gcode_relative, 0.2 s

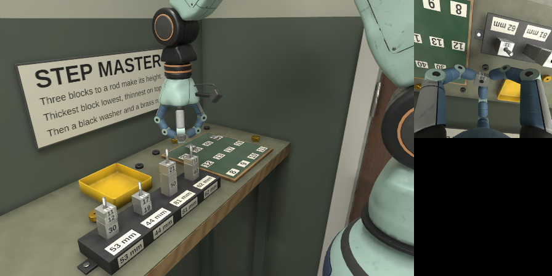R 429 3 90, 0 0 -100, 33 94 0, 26, tips 0 -22 132, 18 10 132, -18 10 132. Base. Camera 12 482 354, 54 -75 -38, -82 -58 -1

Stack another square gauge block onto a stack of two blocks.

G91 G1 X-21.0 Y41.2 Z22.2 A0.1 B-0.3 C2.1 S10.8
M100 (index) -0.7 -1.0 -0.3
M100 (middle) 0.7 -1.1 -0.9
